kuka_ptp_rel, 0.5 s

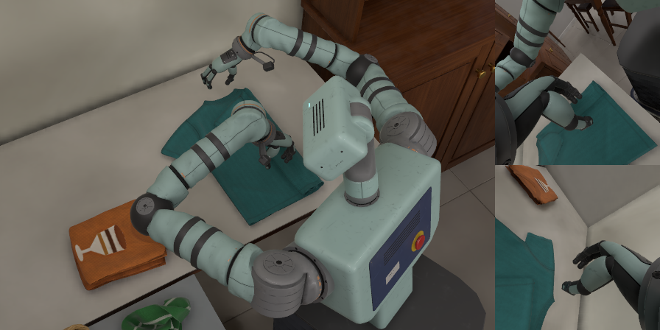R joints 69 55 -29 89 105 -81 -1, 640 -181 165, 19 5 -98, 49 86 14, 39, tips 12 14 104, 18 65 106, 3 65 106. L joints 95 32 -58 114 119 -88 20, 353 -76 164, 3 10 -99, 30 95 11, 38, tips 12 -14 104, 18 -65 105, 3 -65 105. Torso joints 145. Base. Camera -154 646 1331, 38 -46 -80, -76 -65 1

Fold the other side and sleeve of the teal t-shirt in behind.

R: PTP_REL {A1 3.30, A2 -1.29, A3 -2.47, A4 -0.35, A5 -1.16, A6 -1.73, A7 4.31}
R: GRIP(39.1)
L: PTP_REL {A1 -0.96, A2 2.63, A3 1.79, A4 0.81, A5 2.15, A6 -0.07, A7 -1.95}
L: GRIP(38.9)
